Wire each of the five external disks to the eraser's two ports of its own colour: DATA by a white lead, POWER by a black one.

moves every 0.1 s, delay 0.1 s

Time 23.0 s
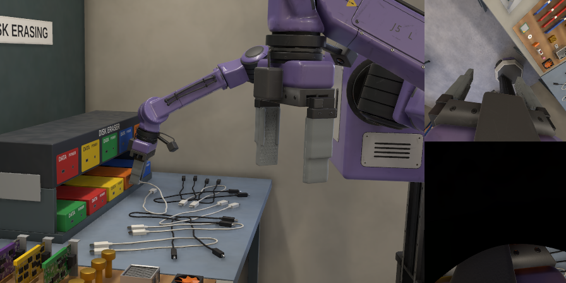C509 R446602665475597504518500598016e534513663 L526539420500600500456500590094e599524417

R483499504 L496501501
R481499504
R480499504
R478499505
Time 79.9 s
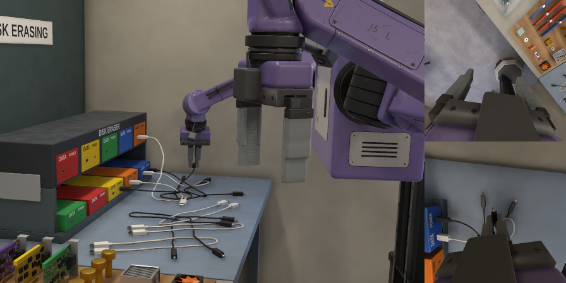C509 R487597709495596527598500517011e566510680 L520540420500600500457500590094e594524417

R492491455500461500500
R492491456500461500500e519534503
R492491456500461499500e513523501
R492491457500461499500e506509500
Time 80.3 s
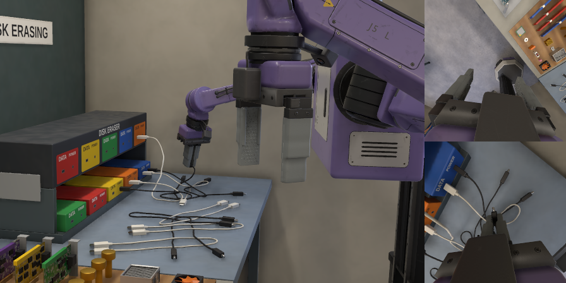C509 R484593693483596522579500562011e575521682 L520540420500600500457500590094e594524417

R489491458500461500500
R474490466499466500500e474462498
R457491475500472500500e449439490
R440493485500479500500e428438479
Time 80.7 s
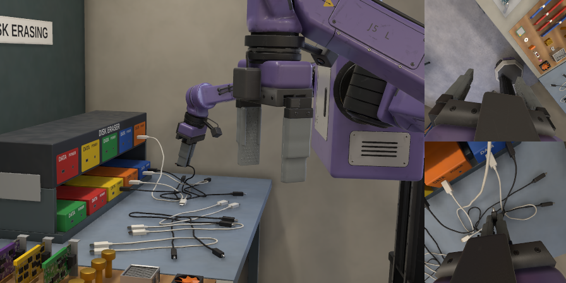C509 R479590679475596512542499591011e575520682 L520540420500600500457500590094e594524418

R434498490500484500500e429462473
R446515497499490501500
R465532502499494501500
R483538506
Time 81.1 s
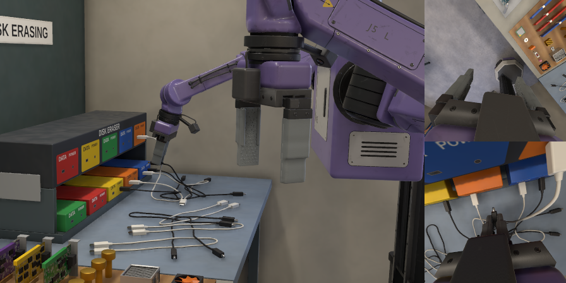C509 R459590675474596506521499598011e550503675 L520540420500600500457500590094e594524418

R491531506
R495519504
R497510502
hold
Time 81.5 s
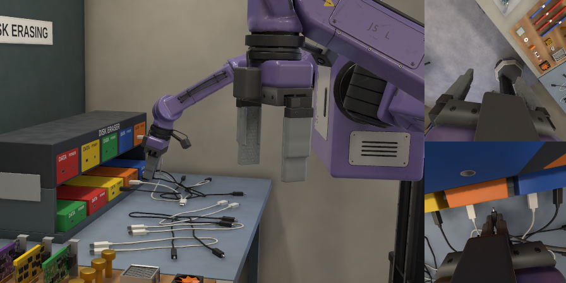C509 R454601676473596505518500598011e542507671 L520540421500600500457500590094e594524417

hold
hold
hold
hold
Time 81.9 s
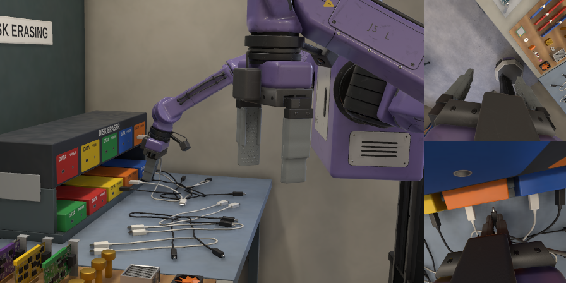C509 R454602677473596505519500598011e541508671 L520540420500600500457500590094e594524417

R499500500
R497500501
R495500501
R493500502
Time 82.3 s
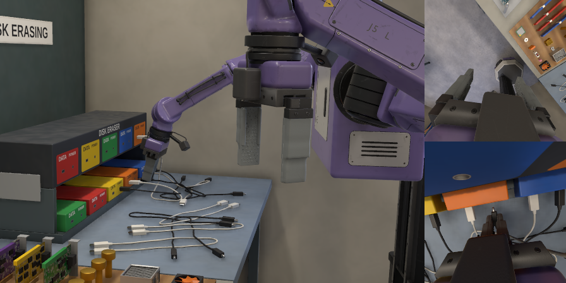C509 R453602677473596505519500598011e541508671 L520540420500600500457500590094e594524418

R493500502
R493499501
R493499501
R493500501
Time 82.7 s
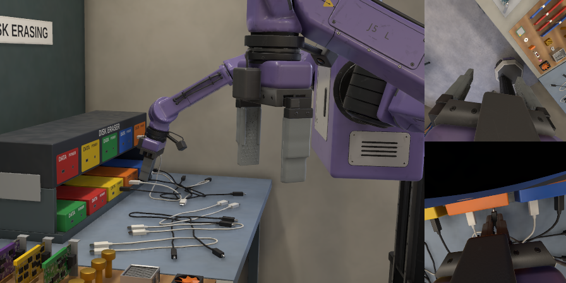C509 R451602678473596505519500598011e539508670 L520540420500600500457500590094e594524418

R492500501
R491500501
R490500502
R488500502
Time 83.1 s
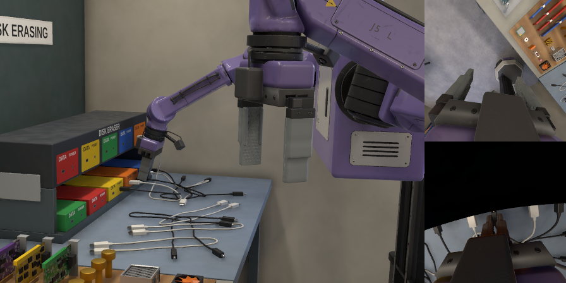C509 R450602678474597505519500598011e537509668 L520540420500600500457500590094e594524417

R486500503500501502500
R484500502
R482500503 L497500501
R483500502
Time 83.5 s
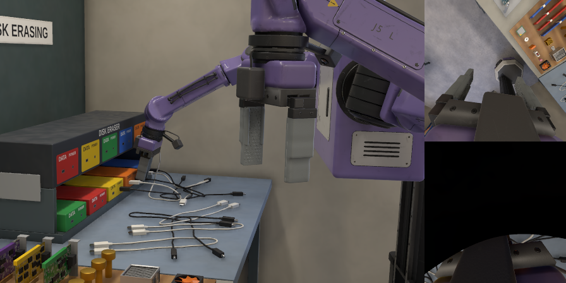C509 R448602678476597505519500598011e535510667 L521540420500600500457500590094e594524417

R481500503
R479500503
R476500504
R495505501500500499500 B500500500
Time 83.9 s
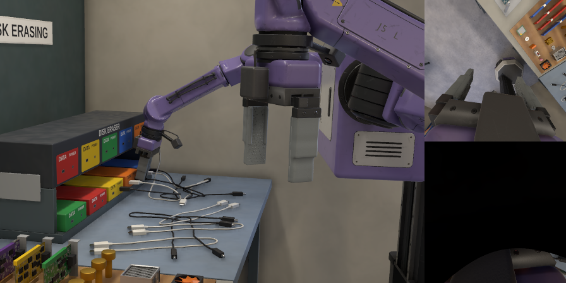C509 R448602678477597505518500598011e533511666 L522539420499600500457499590094e594524418

hold
hold
R496505501500500501500
hold
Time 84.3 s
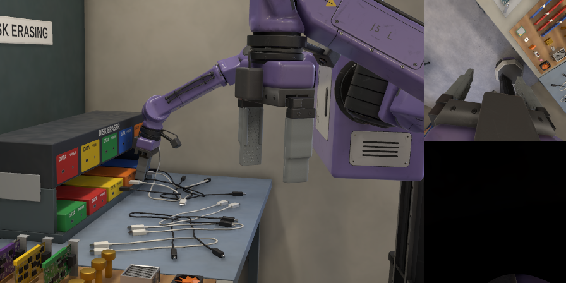C509 R448602678478597505518499598011e534510666 L521540420500600500457500590094e594524418

hold
R497504500499500500512
R498504501
R498504500
